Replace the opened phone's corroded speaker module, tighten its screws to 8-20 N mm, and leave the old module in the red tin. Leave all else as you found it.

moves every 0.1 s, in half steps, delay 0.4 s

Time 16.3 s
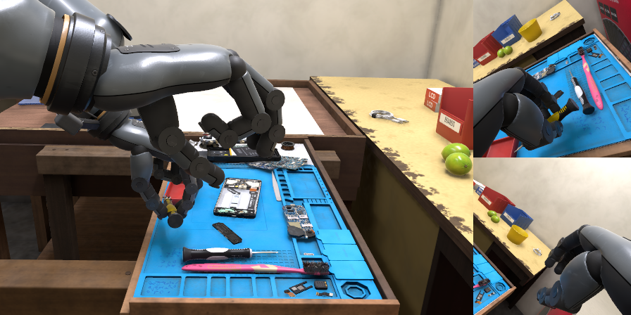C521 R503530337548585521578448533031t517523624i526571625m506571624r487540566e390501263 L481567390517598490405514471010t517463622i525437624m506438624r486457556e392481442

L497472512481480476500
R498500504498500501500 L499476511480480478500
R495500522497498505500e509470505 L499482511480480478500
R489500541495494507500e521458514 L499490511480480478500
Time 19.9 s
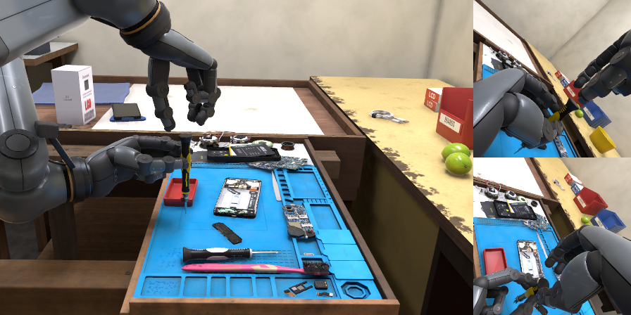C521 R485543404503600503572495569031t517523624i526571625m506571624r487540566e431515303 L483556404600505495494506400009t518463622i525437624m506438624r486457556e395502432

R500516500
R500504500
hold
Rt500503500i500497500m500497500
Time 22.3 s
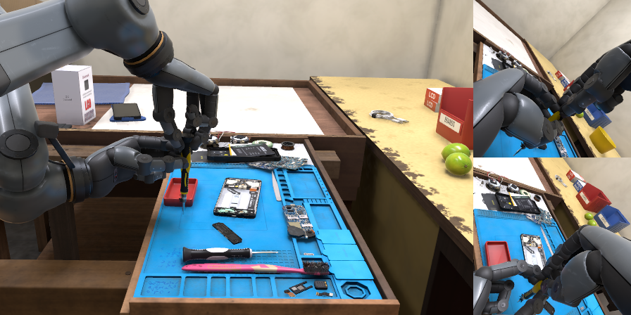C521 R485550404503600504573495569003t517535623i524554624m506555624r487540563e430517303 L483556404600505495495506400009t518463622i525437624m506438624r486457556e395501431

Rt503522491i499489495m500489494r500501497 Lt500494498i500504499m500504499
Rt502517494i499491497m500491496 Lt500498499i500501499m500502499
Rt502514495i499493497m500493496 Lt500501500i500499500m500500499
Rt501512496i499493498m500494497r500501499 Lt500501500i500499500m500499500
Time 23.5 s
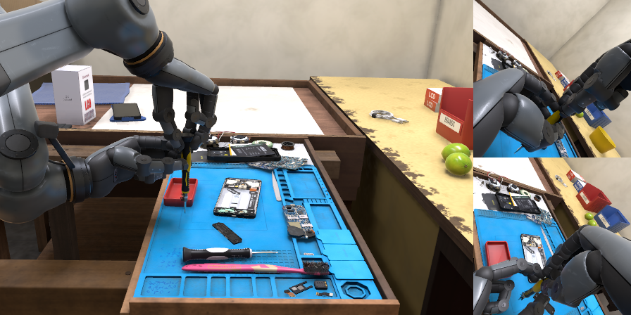C521 R485550404503600504572495569004t517534623i524554624m506556624r486543556e431517303 L483556404600505495494506400025t518472623i526429625m506431624r487458558e395501431

Rt501507498 L497500500
L482498499t500501500e501484494
L466498502e501472492
L454496506e501466494
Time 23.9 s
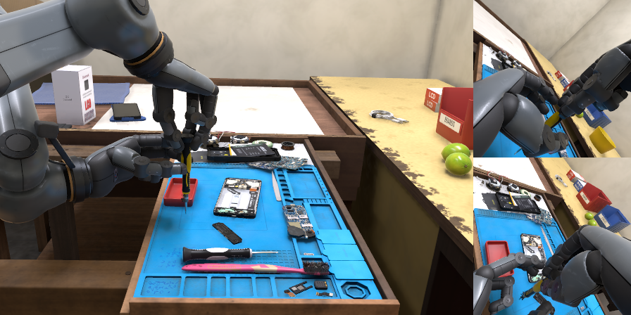C521 R485550404503600503572495569004t517534623i524555624m506556624r486543556e431517303 L483556404600505495494506400042t517481624i526422625m506425624r487459565e395501431

L449494513e499460493
L447492524
L449488535
L447484552
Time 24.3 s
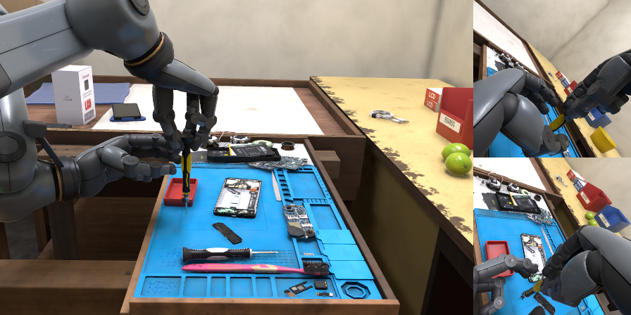C521 R485550404503600503572495569005t517534623i524555624m506556624r486543556e431517303 L477556404600505494494506400042t517483624i526424624m506425624r487459566e395496431

L442480566
L437478572
L438476570e483446534
L441478567e482440506
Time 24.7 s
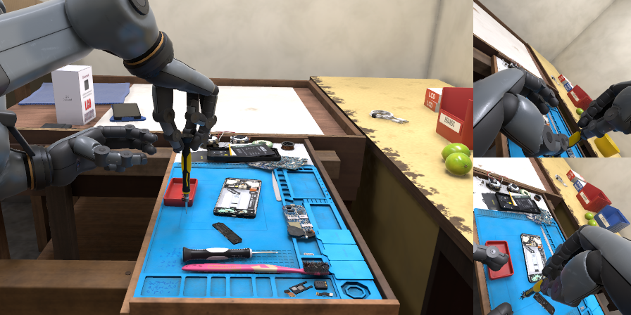C521 R485550404503600504572495569005t517534623i524555624m506556624r486543556e430517303 L465553412600505494494506400042t517483624i526424624m506425624r487459566e394487435

L449482561500498500500e484446490
L457484549e487454480
L469488538e489468480
L483494521e494482487
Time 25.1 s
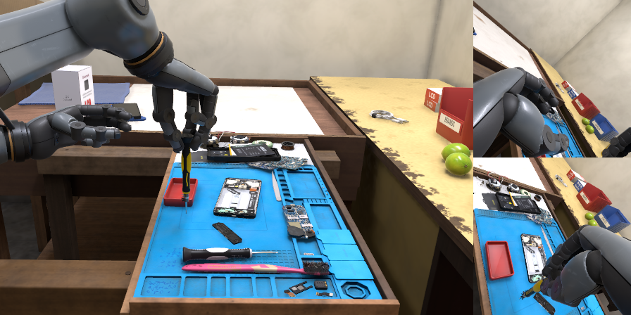C521 R485550404503600503572495569005t517534623i524555624m506556624r486543556e431517303 L452549427600505494494506400042t517483624i526424624m506425624r487459566e391476442

L495498507
hold
hold
R512498506503538500500
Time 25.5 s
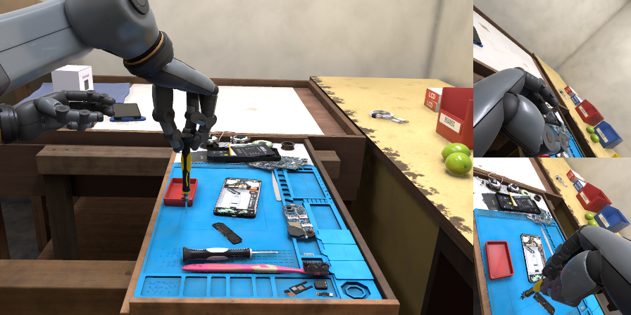C521 R485550404503600503572495569005t517534623i524555624m506556624r486543556e431517303 L445546435600505495494506400042t517483624i526424624m506425624r487459566e389468438

R524494514503576500500
R529496520503590500500t500508498
R529496523502592499500t500509497i500496499
R527498522500592500500t501511496m500495498
R527498522499592498500i500495498
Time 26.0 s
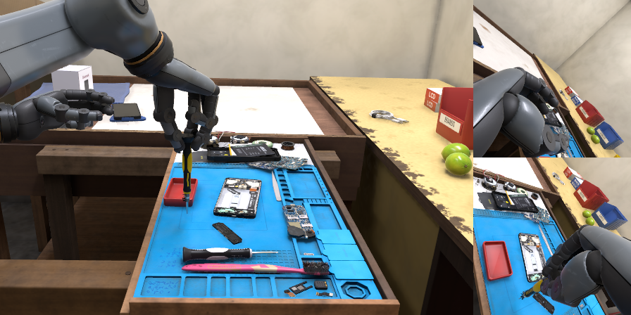C521 R487550404503600504584495554005t517534623i524555624m506556624r486543556e432519308 L445546435600505495495506400042t517483624i526424624m506425624r487459566e389468438

R526498523499592498500e506490620
R523500523499586498500m500494497e498484616
R513500513499554498500
hold
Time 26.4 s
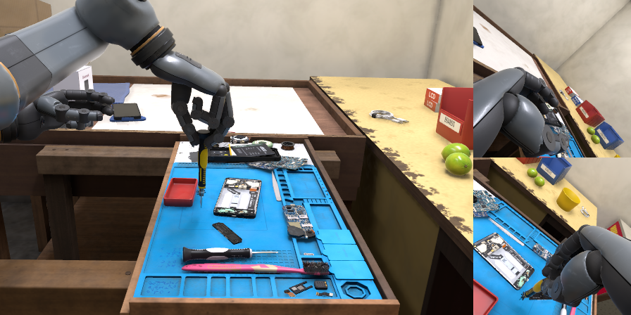C521 R493550409504600502599496490004t517535623i524555625m506556624r486543556e436521329 L445546435600505495495506400042t517483624i526424624m506425624r487459566e389468438

hold
R500498497t501507498i500497499m500496498
hold
R500500503
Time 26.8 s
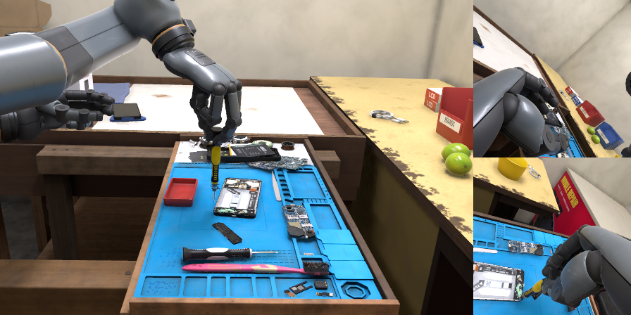C521 R497550412505600498583495444004t517535623i524555624m506556624r486543556e435519345 L445546435600505495495505400042t517483624i526424624m506425624r487459566e388468438

hold
hold
R504502499
R507504499
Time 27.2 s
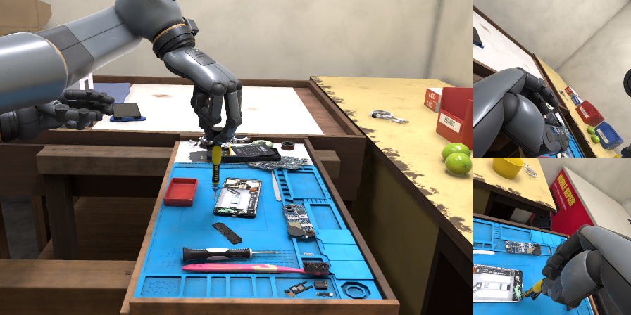C521 R497550412505600498583495444004t517534623i524555624m506556624r486543556e435519345 L445546435600505495495506400042t517483624i526424624m506425624r487459566e389468438

R506504501
hold
hold
hold
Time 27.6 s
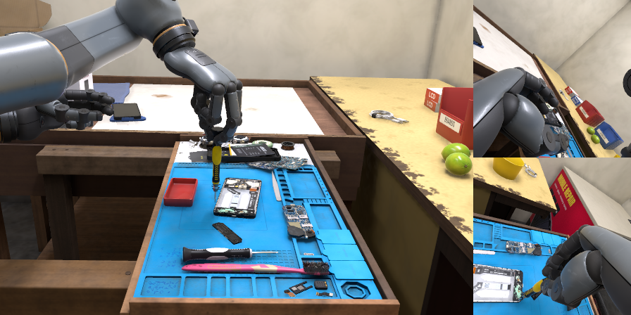C521 R497550412505600498583495445004t517534623i524555624m506556624r486543556e435519345 L445546435600505495495506400042t517483624i526424624m506425624r487459566e389468438

R499502498
R500506497
hold
hold
R500500500
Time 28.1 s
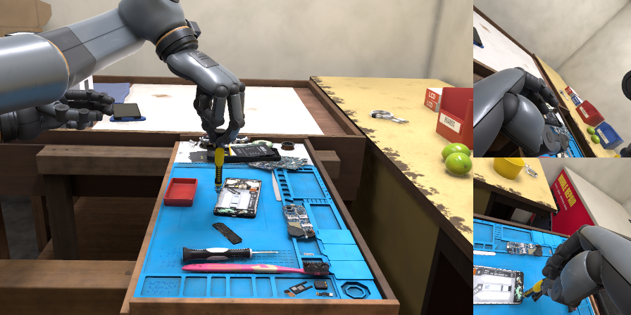C521 R498551412505600498583495445004t517534623i524555624m506556624r486543556e435519346 L445546435600505495495506400042t517483624i526424624m506425624r487459566e389468438

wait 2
R500502500
R500504500
R500508500
R498508501
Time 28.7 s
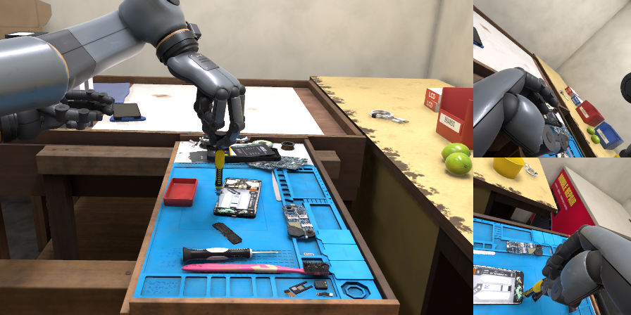C521 R498552412505600498583495445004t517534623i524555624m506556624r486543556e435520345 L445546435600505495495506400042t517483624i526424624m506425624r487459566e389468438

hold
R500504500
Rt500508498
Rt500509497i500496499
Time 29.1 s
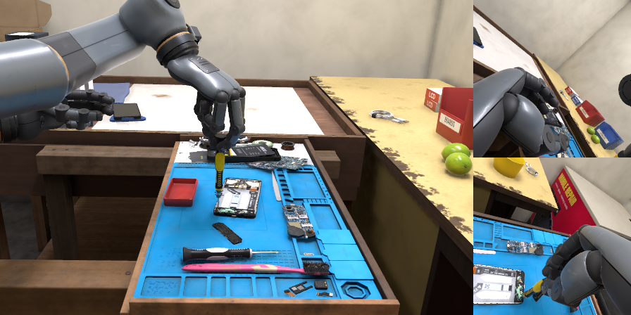C521 R498553412505600498583495445004t517534623i524555624m506556624r486543556e435520345 L445546435600505495495506400042t517483624i526424624m506425624r487459566e389468438

R500502500500494500500t501511497i500495499m500495498
R500504500500454500500
R503506500500412500500i500495498m500494498e507502403
R500506497500390500500
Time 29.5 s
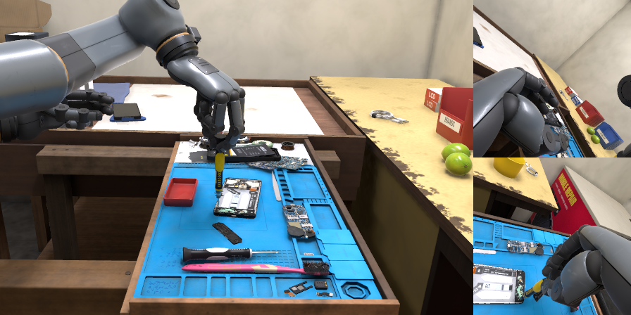C521 R498553412506600498583495445004t516535623i524555624m506556624r486543556e435520345 L445546435600505495495506400042t517483624i526424624m506425624r487459566e389468438

R499506498500386500500
R498506501500386500500
R500506503498388501500e493478434
R500506500500394500500
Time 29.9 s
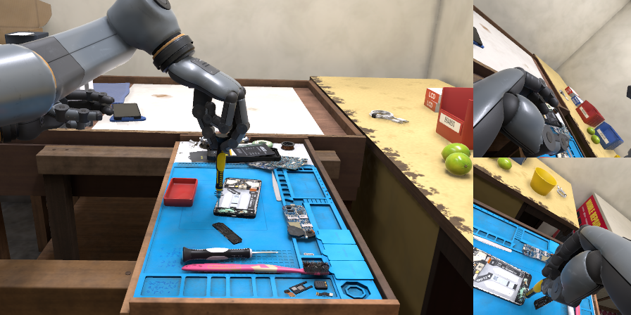C521 R498553412506600501600494494004t517535623i524555624m506556624r486543556e436520329 L445546435600505495495506400042t517483624i526424624m506425624r487459566e389468438

R502506499501400502500e501468479
R502506499501404502500
R503506500500406500500
R500506503500408500500
